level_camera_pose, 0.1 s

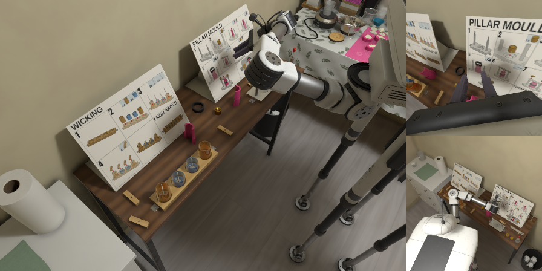R 141 721 993, -75 65 8, 11 1 99, 30. Base. Camera 961, 0 79 61, 100 0 0
R535680498425565508511501599030 B500500500

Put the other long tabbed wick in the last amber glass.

R541680511424565509511500599030
